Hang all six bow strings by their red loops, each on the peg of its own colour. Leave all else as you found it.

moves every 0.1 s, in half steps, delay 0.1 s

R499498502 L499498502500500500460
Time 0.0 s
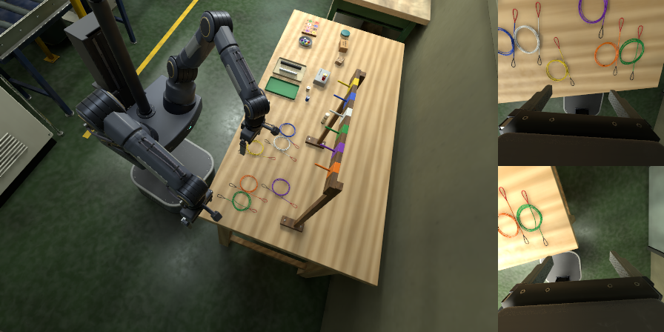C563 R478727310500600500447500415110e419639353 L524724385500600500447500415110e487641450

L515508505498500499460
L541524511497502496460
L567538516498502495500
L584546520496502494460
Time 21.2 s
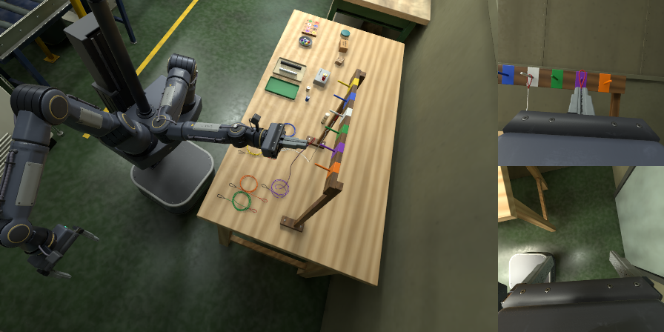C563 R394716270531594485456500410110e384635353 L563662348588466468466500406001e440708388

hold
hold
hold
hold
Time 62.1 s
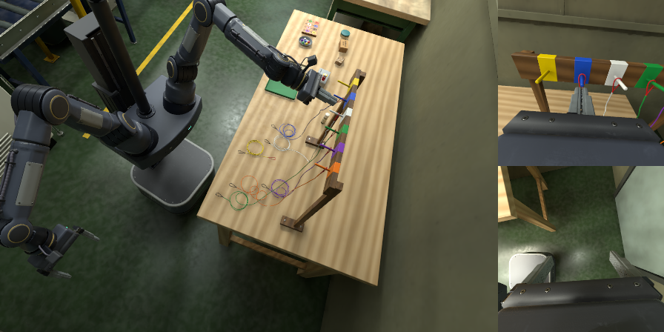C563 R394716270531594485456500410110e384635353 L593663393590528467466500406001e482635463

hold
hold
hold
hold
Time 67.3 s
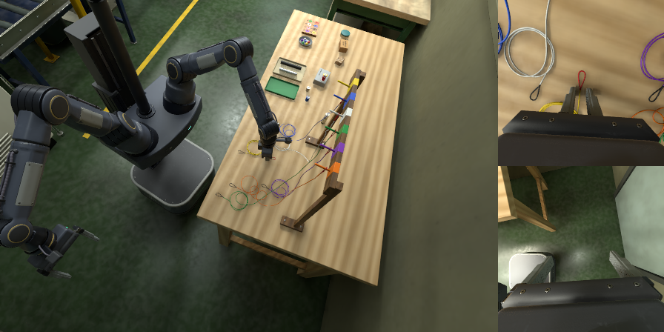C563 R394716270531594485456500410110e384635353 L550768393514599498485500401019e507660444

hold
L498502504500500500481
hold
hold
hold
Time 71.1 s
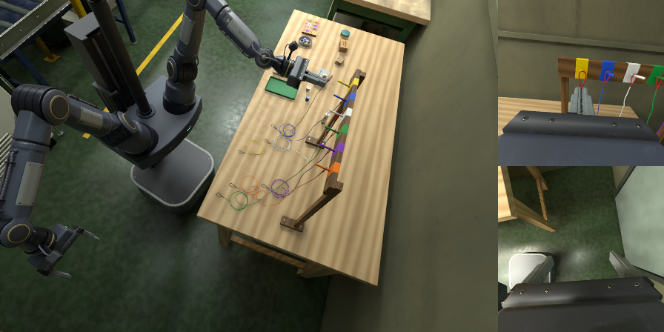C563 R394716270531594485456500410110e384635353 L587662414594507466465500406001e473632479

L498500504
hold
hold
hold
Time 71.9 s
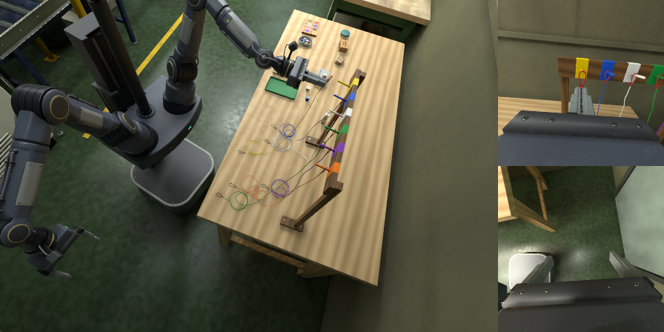C563 R394716270531594485456500410110e384635353 L587662414594507466466500406001e473632479

hold
L513500495
L528502491
L534504489
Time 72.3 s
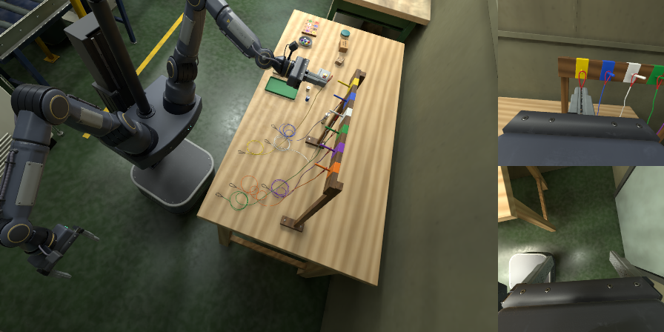C563 R393715270531594485456500410110e384635353 L589662413594507466466500406001e475632476

L528504491
L530504492e519506469
L533506491e522508468
L529508489e525512479
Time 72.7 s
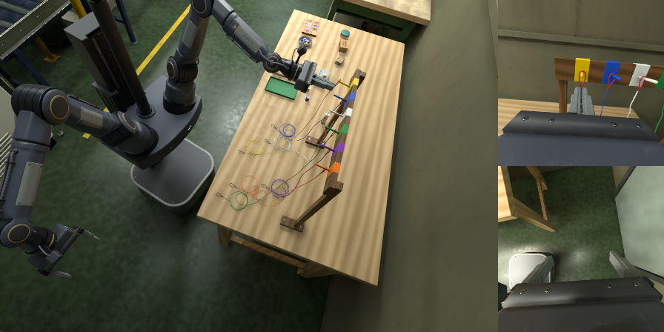C563 R394715270531594485456500410110e384635353 L596663410594507466466500406001e480634470

L525510494500498500518e525512490
Le514508493
L504500502
hold
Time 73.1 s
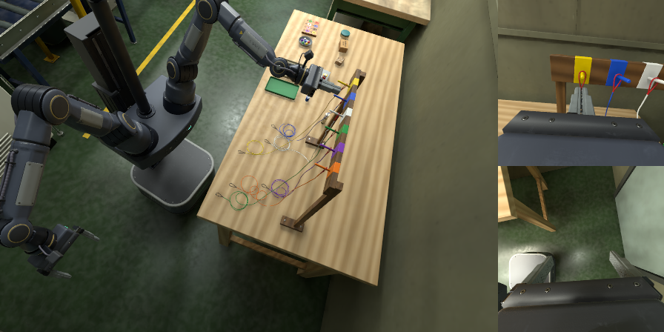C563 R394716270531594485456500410110e384635353 L600665409594507466466500406001e483636469

hold
hold
hold
hold
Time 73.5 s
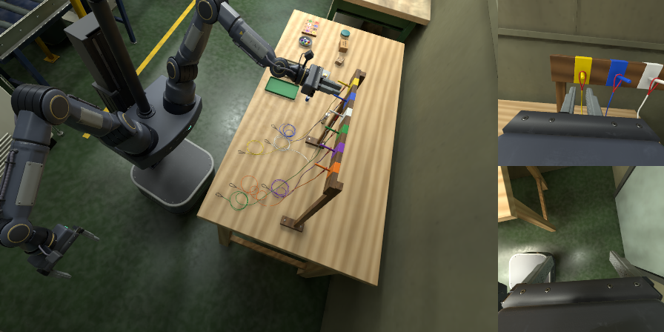C563 R394715270531594485456500410110e384635353 L601665409594507466466500406019e483636469

hold
hold
hold
hold
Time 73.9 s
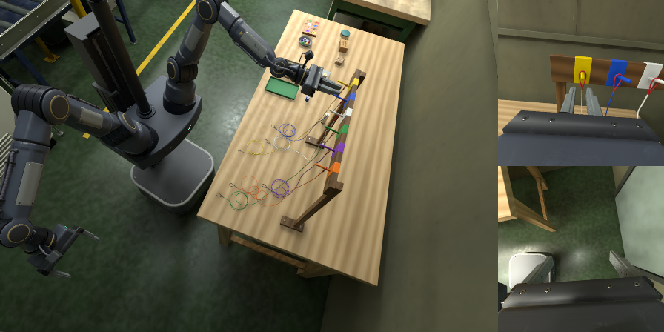C563 R394716270531594485456500410110e384635353 L601665409594507466466500406019e483636469

hold
L468498511
L438496519500500500540
L415486517500502500540
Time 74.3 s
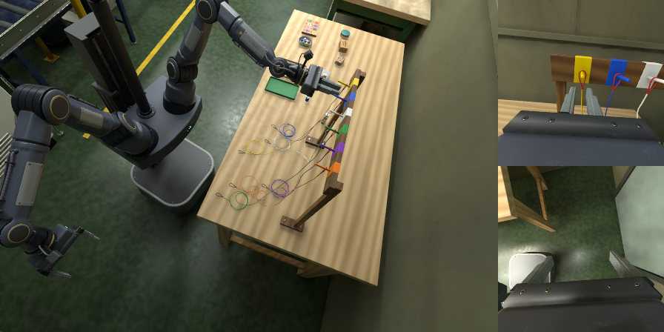C563 R394716270531594485456500410110e384635353 L596665410594507466466500406019e479634473

L405482508500500500540
L400478497500500500540
L406478489500500500540
L422480487500500500540
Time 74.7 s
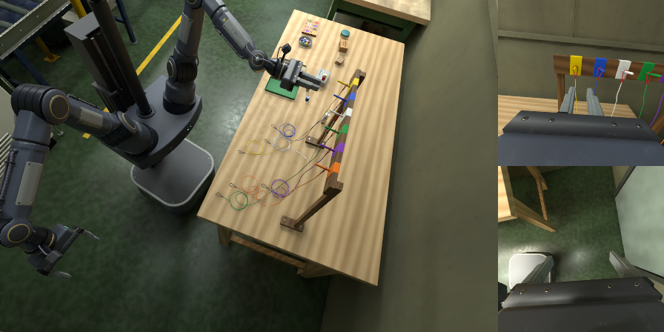C563 R393716270531594485456500410110e384635353 L576661410594507466466500406036e468631484

L443484491500500500536
L467490495
hold
hold
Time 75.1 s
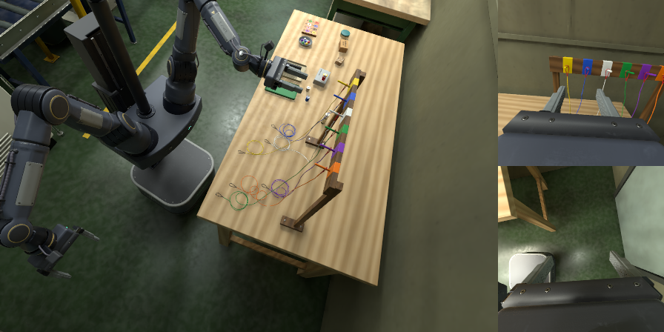C563 R394716270531594485456500410110e384635353 L565659408594507466466500406070e465631488

hold
hold
L498498504
hold
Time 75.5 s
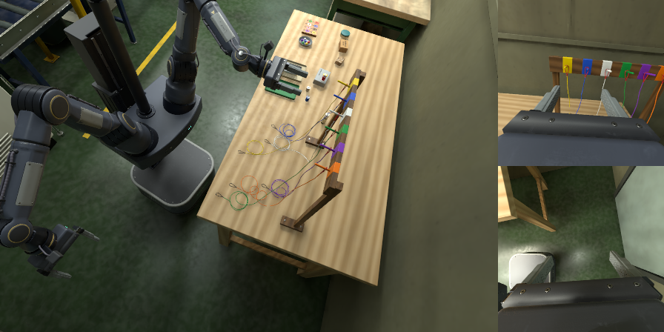C563 R394716270531594485456500410110e384635353 L566659408594507466466500406079e466631488

hold
hold
hold
hold
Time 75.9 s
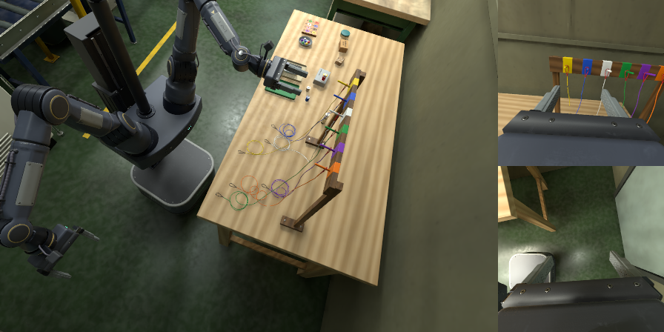C563 R394716270531594485456500410110e384635353 L566659408594507466466500406079e465631488

hold
hold
hold
hold
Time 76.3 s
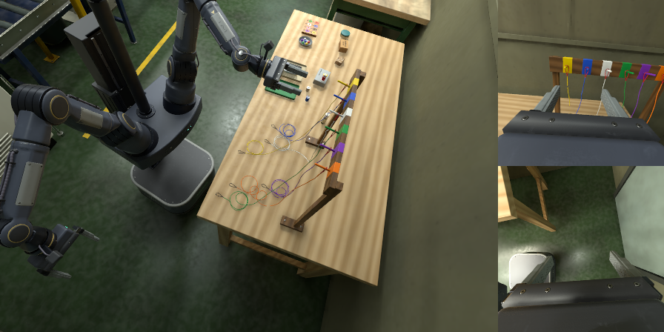C563 R394716270531594485456500410110e384635353 L566659408594507466466500406079e465631488

done
